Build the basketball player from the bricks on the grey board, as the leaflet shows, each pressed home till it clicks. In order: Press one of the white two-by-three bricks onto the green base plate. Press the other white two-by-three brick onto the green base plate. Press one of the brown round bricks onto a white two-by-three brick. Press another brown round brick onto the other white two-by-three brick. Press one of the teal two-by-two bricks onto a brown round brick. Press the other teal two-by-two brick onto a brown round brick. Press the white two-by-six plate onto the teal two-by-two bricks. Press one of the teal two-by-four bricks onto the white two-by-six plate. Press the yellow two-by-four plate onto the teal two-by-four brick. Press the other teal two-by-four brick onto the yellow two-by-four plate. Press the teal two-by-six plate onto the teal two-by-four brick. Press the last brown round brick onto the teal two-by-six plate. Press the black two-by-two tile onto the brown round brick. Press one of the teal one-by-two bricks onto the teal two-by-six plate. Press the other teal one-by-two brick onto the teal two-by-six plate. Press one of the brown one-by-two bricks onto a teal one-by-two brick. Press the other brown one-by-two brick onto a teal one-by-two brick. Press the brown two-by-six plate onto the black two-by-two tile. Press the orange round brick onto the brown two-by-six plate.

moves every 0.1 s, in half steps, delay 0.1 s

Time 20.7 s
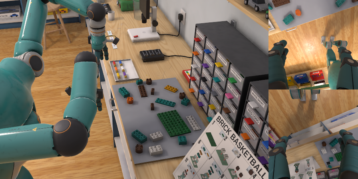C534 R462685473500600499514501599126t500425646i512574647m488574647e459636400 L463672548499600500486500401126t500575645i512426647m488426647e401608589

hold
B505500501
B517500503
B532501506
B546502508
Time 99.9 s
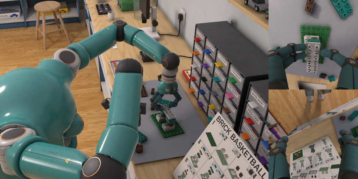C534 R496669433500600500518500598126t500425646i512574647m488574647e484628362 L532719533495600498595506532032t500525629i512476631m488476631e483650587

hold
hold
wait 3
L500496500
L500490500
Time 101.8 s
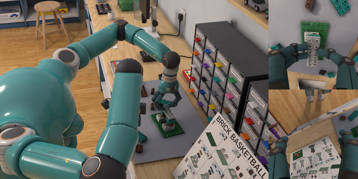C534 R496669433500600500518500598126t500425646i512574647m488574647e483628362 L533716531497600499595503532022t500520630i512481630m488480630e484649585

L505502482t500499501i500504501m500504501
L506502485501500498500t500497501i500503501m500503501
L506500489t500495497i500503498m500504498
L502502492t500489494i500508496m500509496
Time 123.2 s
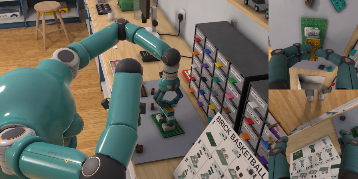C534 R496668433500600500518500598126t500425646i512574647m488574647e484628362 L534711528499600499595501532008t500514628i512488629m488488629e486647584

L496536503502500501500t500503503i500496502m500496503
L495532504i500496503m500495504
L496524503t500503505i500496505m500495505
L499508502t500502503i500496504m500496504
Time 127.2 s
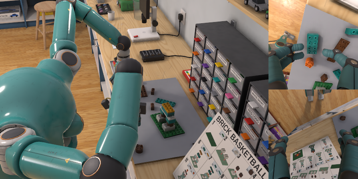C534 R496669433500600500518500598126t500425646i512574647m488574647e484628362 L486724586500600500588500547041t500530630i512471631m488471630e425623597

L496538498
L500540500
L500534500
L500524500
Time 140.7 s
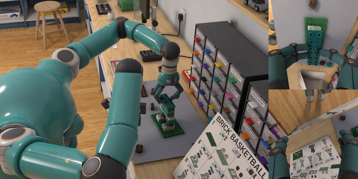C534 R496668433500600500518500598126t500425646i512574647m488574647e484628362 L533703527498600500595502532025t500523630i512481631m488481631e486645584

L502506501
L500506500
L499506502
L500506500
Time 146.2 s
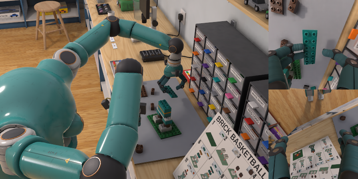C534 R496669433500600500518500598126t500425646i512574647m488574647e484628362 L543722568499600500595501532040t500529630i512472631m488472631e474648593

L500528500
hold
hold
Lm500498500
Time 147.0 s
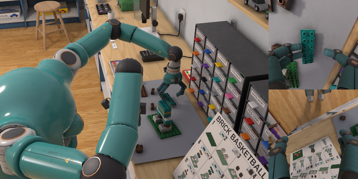C534 R496669433500600500518500598126t500425646i512574647m488574647e484628362 L543729568500600500595500532051t500534633i512466634m488466634e475651592

Lt500502502i500494505m500491505
hold
Li500500502m500497502
L500506500m500499500
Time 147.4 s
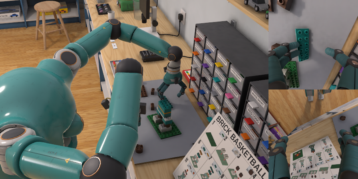C534 R496669433500600500518500598126t500425646i512574647m488574647e484628362 L543729568500600500595500532062t500538637i512458639m488458639e475651592

L500512500i500503499m500500499
L500516500i500504499m500501499
L500516500i500505498m500503498
Lm500504498
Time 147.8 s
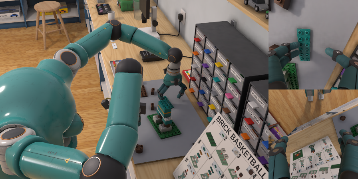C534 R496669433500600500518500598126t500425646i512574647m488574647e484628362 L543731568500600500595500532061t500538637i512461639m488459639e476651592

hold
L500488500i500501499m500502499
L500478500
L500482500m500501500
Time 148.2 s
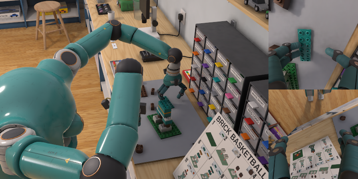C534 R496669433500600500518500598126t500425646i512574647m488574647e484628362 L543731568500600500595500532058t500538636i512463638m488462637e476652592

L500494500
hold
hold
L495496497t500496495i500505494m500505494
L488492493t500495493i500505493m500505493
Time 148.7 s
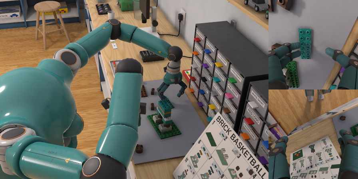C534 R496669433500600500518500598126t500425646i512574647m488574647e484628362 L543729568500600500595500532057t500538636i512464637m488463637e475651592

L483488493m500505494
L481486492500498500500i500504498m500504498
L483488493i500504500m500505500
L487492495t500499500m500504500
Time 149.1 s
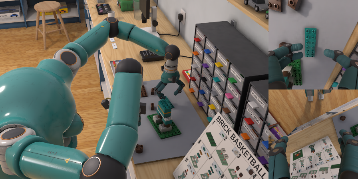C534 R496669433500600500518500598126t500425646i512574647m488574647e484628362 L540726567500600500595500532047t500533629i512469631m488469630e473649594

Lt500497500i500502500
L498498499
Lt500496500
hold
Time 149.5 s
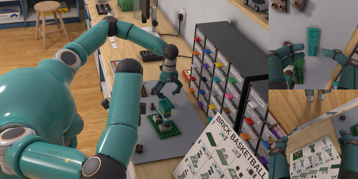C534 R496669433500600500518500598126t500425646i512574647m488574647e484628362 L538725566500600500594500533041t500530629i512472631m488473631e472648594

L500502500
L500514500
L497528501
L497538501
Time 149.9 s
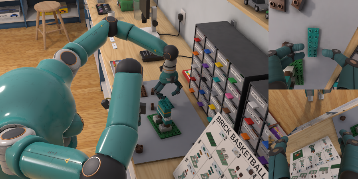C534 R496669433500600500518500598126t500425646i512574647m488574647e484628362 L538727566500600500594500533038t500528629i512472631m488473631e472648594

L498542499
L500536500
L500524500
L500512500
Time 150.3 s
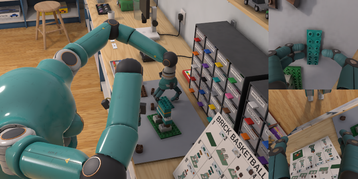C534 R496669433500600500518500598126t500425646i512574647m488574647e484628362 L538735566500600500594500533038t500528629i512472631m488473631e473651594

hold
hold
Lt500497500i500504500m500504500
Lt500489500i500512500m500511500
Li500511500m500511500
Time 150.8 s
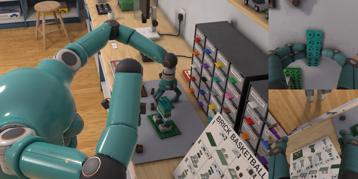C534 R496669433500600500518500598126t500425646i512574647m488574647e484628362 L537736566500600500594500533037t500528629i512473630m488473630e473652594

Lt500500499i500501499m500501499
Lt500499498i500501498m500501498
Lt500497496i500502497m500502497
Lt500497498i500502499m500502499
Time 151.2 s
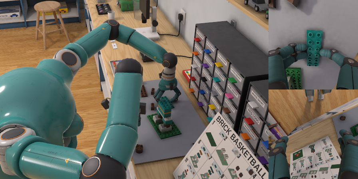C534 R496669433500600500518500598126t500425646i512574647m488574647e484628362 L537736566500600500594500533028t500524629i512478630m488478630e473652594

Lt500496499i500503499m500503499
Lt500498500i500502500m500502500
hold
Lt500498500
L500498500
L500490500
L502468496m500503500
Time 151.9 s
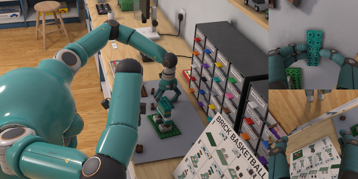C534 R496669433500600500518500598126t500425646i512574647m488574647e484628362 L537736566500600500594500533026t500522629i512479630m488479630e473652594

L500444491t500498500i500502500
L501420476t500497499i500503499m500503499e496468500
L501406460500498500500t500496499i500504499m500504499
L502400449t500495498
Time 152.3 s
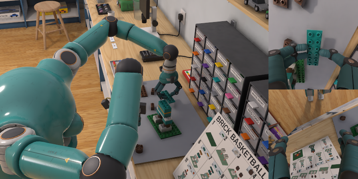C534 R496668433500600500518500598126t500425646i512574647m488574647e483628362 L538722563500600500594500533025t500522629i512480630m488480630e472648594

L500406444t500494498i500505499
L503416429i500505498m500505498
L505434414t500493497i500506498m500506498
L503462400t500492496i500507497m500507497
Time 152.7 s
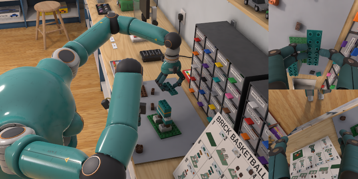C534 R496669433500600500518500598126t500425646i512574647m488574647e483628362 L538703549500600500594499534025t500522630i512480631m488480631e475643591

L504488398e552502462
L504510420498500499500
L502520449
L501516476
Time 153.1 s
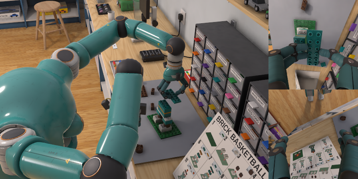C534 R496669433500600500518500598126t500425646i512574647m488574647e484628362 L539701530501600500594499534025t500522630i512480631m488480631e485644584

hold
hold
hold
L482502495499500502500
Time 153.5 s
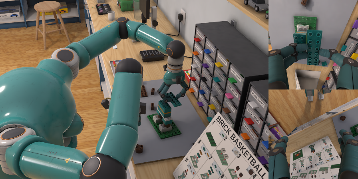C534 R496668433500600500518500598126t500425646i512574647m488574647e484628362 L539703528501600500594499534025t500522630i512480631m488480631e487645582

L464502488500502504500
L457502487499502506500
L465502488
L479504493
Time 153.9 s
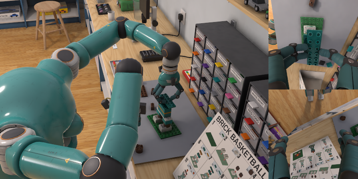C534 R496669433500600500518500598126t500425646i512574647m488574647e484628362 L533703526498600500594502533025t500522630i512480631m488480631e486645584

L492506498499500502500
L500506500
L503506499
L500506500
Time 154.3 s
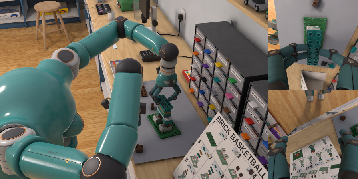C534 R496669433500600500518500598126t500425646i512574647m488574647e484628362 L530704526497600499594503533025t500522630i512480631m488480631e485645584

L500506500
L500506500
L500506500
L500506500
